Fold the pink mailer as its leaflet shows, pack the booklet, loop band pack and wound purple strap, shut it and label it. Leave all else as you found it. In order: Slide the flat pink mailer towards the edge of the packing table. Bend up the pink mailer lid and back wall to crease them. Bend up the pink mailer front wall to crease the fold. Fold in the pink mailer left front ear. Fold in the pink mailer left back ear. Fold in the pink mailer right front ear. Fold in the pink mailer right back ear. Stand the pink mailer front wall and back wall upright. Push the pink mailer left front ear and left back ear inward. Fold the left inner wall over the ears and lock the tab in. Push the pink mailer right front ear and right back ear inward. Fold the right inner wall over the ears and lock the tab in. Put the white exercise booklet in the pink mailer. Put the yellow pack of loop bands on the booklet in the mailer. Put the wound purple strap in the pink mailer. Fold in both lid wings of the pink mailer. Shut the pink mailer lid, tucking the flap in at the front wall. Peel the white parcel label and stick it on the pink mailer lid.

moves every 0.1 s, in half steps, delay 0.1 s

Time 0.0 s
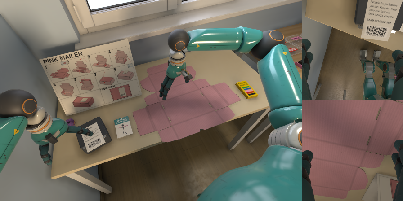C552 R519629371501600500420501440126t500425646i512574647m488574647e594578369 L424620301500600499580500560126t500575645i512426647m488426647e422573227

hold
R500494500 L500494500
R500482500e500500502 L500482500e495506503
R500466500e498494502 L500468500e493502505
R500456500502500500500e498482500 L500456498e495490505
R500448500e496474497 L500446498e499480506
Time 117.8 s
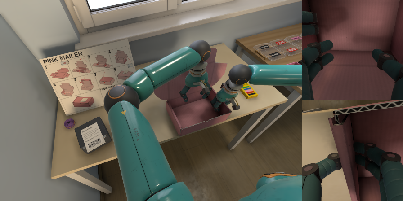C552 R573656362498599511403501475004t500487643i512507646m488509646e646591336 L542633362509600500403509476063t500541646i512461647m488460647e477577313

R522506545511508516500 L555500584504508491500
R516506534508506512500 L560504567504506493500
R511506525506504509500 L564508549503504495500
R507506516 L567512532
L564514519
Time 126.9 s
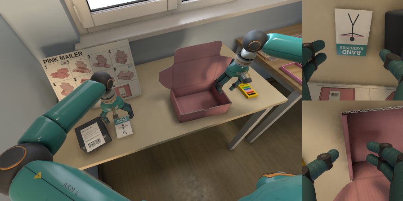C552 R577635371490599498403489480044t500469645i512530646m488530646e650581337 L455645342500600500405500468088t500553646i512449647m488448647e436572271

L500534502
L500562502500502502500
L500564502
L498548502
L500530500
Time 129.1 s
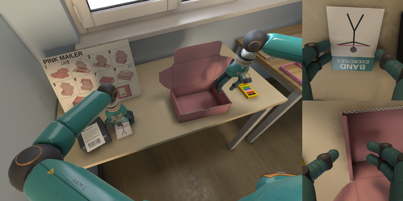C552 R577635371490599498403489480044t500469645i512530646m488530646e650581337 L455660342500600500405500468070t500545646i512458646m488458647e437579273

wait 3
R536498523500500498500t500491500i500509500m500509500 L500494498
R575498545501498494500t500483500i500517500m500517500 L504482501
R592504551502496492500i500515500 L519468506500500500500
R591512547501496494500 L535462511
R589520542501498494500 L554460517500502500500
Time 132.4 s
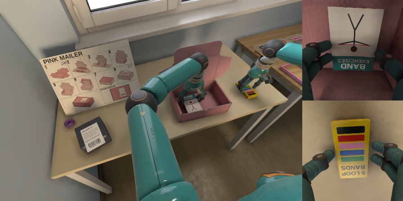C552 R618657390500600500403500476056t500463645i512536647m488536646e663587331 L540654370500600500403500477068t500545646i512459647m488460647e489587316

R500510500t500499500i500496500m500500501 L502520500t500497500i500502500m500502500
Rt500503500i500498500m500498500 L500508500t500501500i500499500m500499500
Rt500508498i500496499m500496499 Lt500502500i500498500m500498500
Rt500512498i500494499m500493499 L500496500t500503500i500497500m500497500
Rt500510498m500493499 L500488500t500504500i500496500m500496500
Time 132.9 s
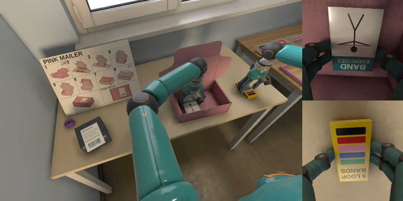C552 R618659390500600500403500476052t500465645i512534647m488534647e663588331 L540658370500600500403500478072t500547646i512457647m488458647e489589316

Rt500511498i500492499m500492499 L500474500t500505500i500492500m500492500
L500454500t500503500
L498434500
L486426497
L469428494502498500500t500495500i500504500m500504500
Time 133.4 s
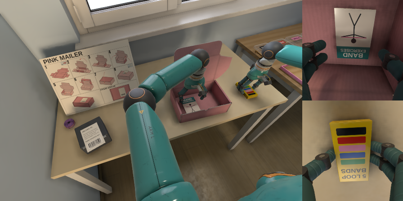C552 R618659390500600500403500476051t500466645i512534647m488534647e663588331 L540646370500600500403500478084t500551646i512450647m488450647e488584316

L445446489
L423462485504498503500i500505500m500505500e432472474
L404482481505496503500i500501500m500501500e420480464
L392494479505496503500t500500499i500502500m500501500e414490452
L386500479506496501500i500502500m500502500e415494444
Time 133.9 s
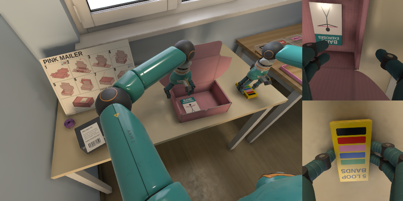C552 R618659390500600500403500476051t500466645i512534647m488534647e663589331 L521635366499600504403500475076t500547646i512454647m488454647e472577311

L386502479506496501500t500496500i500506500m500506500e420492439
L386500477507496504500t500499500i500501500m500501500
L386502477505496503500i500499500m500499500
L386500477505496503500
L384500477505496503500t500501500
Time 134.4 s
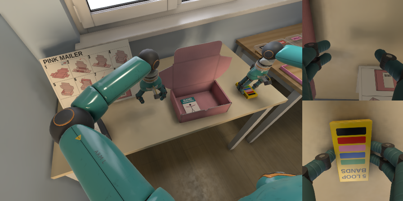C552 R618659390500600500403500476051t500466645i512534647m488534647e663588331 L490635360497599510404500471072t500545645i512456647m488456647e451575294

L386500477507496504500
L386500479507496504500e460480437
L386500479505496503500e465480438
L386500477505496503500e470482437
L386500477507496504500e475484442
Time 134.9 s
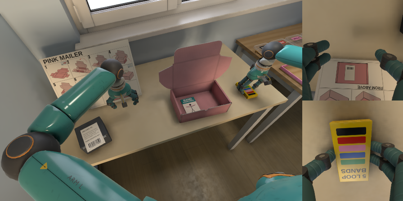C552 R618659390500600500403500476051t500466645i512534647m488534647e663589331 L459635354494599516405499468074t500546645i512455647m488455647e439571276

L386500477507496504500e480484447
L386500477506496501500
L386500477506496501500
L386502477507496504500
L386500477507496504500
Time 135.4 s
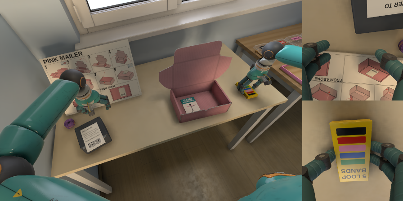C552 R618659390500600500403500476051t500466645i512534647m488534647e663588331 L427636349492597522407500464074t500546645i512455647m488455647e433567263

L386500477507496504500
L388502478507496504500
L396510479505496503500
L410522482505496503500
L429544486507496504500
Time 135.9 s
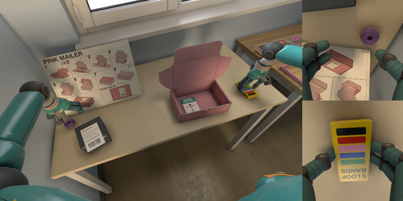C552 R618659390500600500403500476051t500466645i512534647m488534647e663588331 L398637343489595528408500461074t500546645i512455647m488455647e432568258

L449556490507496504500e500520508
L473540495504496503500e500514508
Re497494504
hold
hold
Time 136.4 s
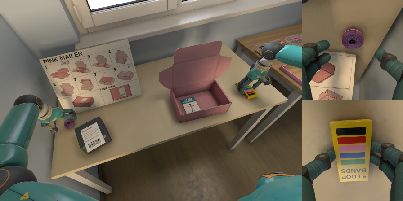C552 R618658390500600500403500476051t500466645i512534647m488534647e663588331 L389645341486594531409500459074t500546645i512455647m488455647e432573260

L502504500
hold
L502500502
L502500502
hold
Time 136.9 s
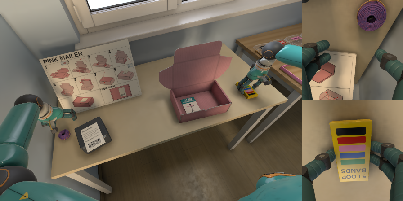C552 R618659390500600500403500476051t500466645i512534647m488534647e663588331 L389646341486594531409500459074t500546645i512455647m488455647e432572260

hold
hold
R487476493 L500500482497476495500
R470452488 L498498461492450490500
R451436480 L498496451490438488500
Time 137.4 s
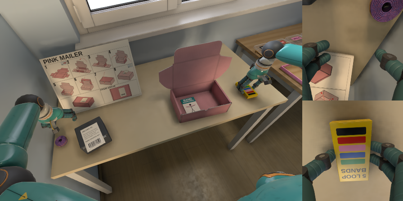C552 R616655389500600500403500476051t500466645i512534647m488534647e663587331 L389646339485595527415501448074t500546645i512455647m488455647e432572259

R438436471 L498498451490438488500
R423434468 L497500453490440488500
R413438464 L497500455492442488500
R405450465 L498500461494448489500
R402464468e440484523 L498500467494458491500
